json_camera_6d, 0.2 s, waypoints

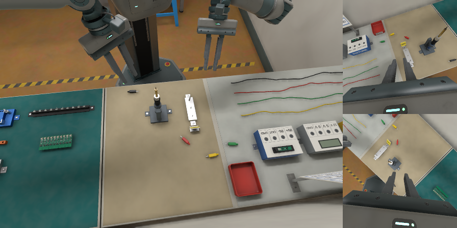R -139 -125 600, 20 54 82, -73 63 -24, 30. L 150 -182 718, -5 87 50, -100 -7 2, 24. Base. Camera 777, 1 -43 -90
{"right": {"position": [-0.139, -0.125, 0.600], "rotation": [0.649, 0.553, -0.523, -0.735, 0.634, -0.241], "gripper": 0.030}, "left": {"position": [0.150, -0.182, 0.718], "rotation": [-0.054, 0.495, -0.867, -0.997, -0.070, 0.022], "gripper": 0.024}, "base": [0.000, 0.000, 0.000]}

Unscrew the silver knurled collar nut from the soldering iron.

{"right": {"position": [-0.081, -0.120, 0.618], "rotation": [0.631, 0.673, -0.387, -0.775, 0.575, -0.263], "gripper": 0.030}, "left": {"position": [0.150, -0.182, 0.718], "rotation": [-0.054, 0.495, -0.867, -0.997, -0.073, 0.021], "gripper": 0.024}, "base": [0.000, 0.000, 0.000]}
